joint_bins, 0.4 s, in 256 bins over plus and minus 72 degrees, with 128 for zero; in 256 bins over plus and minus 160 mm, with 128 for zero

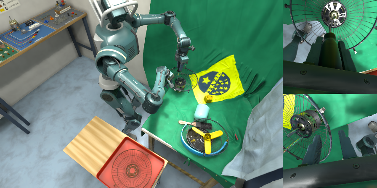R joints 78 40 -103 125 53 -61 -44, 383 -61 896, 28 30 -91, -62 -67 -41, 35. L joints 87 22 -90 95 -92 89 96, 449 43 978, 0 0 -100, 38 -93 0, 29. Torso joints 433. Base. Camera 328 -888 1820, -11 61 -78, 99 14 -4

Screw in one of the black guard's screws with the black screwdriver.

128 128 128 128 128 128 128 80 126 128 130 128 127 129 207 0 128 128 128 128
